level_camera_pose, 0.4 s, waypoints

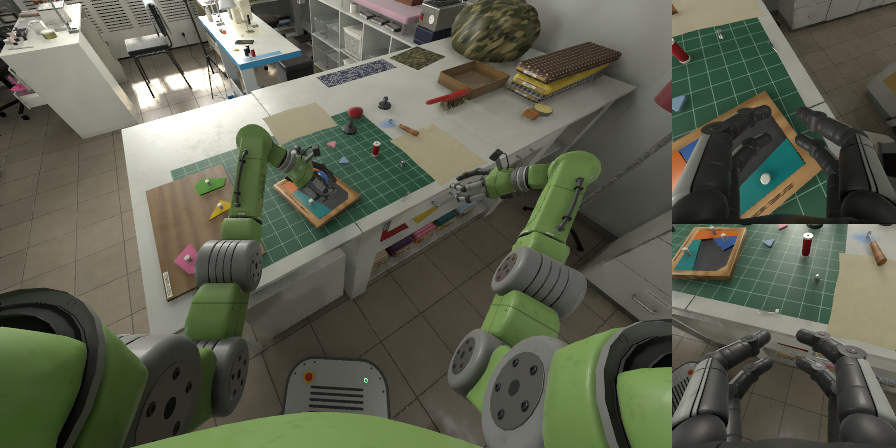R 384 542 517, -53 69 49, 68 0 73, 27, tips 18 -22 146, 18 22 147, -18 22 147, -18 -22 146. L -22 542 516, 70 71 9, 12 1 -99, 27, tips 18 21 146, 18 -22 147, -18 -22 146, -18 22 146. Base. Camera 663, 0 82 57, 100 0 0
R596635379447569549568500573027t500500500i500500500m500500500r500500500 L494636379570571509512501401027t500500500i500500500m500500500r500500500 B500500500

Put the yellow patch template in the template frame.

R595635379447569549568500573027i500500499 L494636379570571509512501401028m500501500r500501500 B498530574
